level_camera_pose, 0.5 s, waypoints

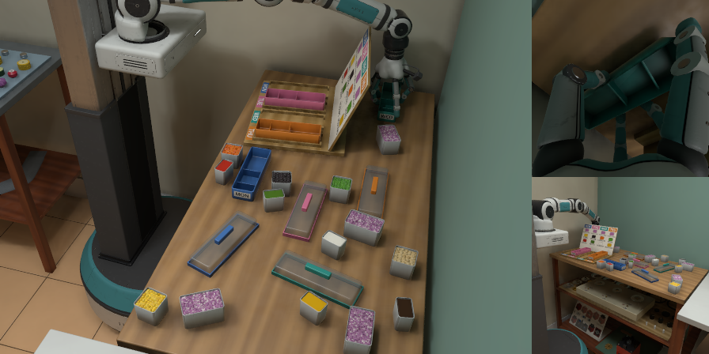R 415 922 1524, 5 100 -2, -97 6 25, 62, tips 0 -39 146, 102 -33 138, 23 32 146, -22 32 146, -103 -33 138. Base. Camera 954, 1 64 77, 100 -2 0
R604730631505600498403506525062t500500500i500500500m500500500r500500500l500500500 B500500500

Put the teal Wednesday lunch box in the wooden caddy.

R604716627505600499403505524047t500514495i494502504m495488496r505489497l506502504
